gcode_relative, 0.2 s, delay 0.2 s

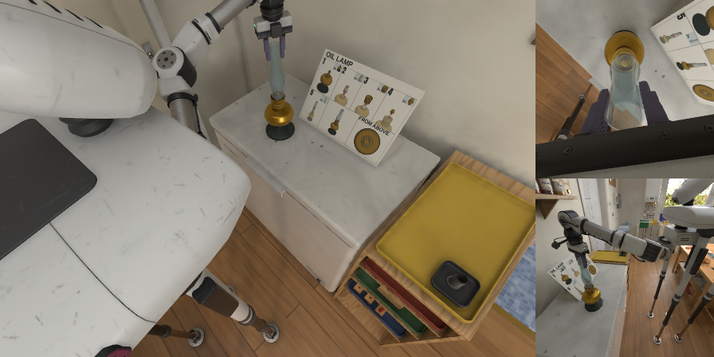R 776 199 353, 0 0 -100, 80 -60 0, 39. Base. Camera 131 -335 818, 40 42 -82, 62 -78 -9

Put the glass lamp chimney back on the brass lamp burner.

G91 G1 X0.0 Y0.6 Z-0.8 A0.0 B0.0 C0.0 S32.7
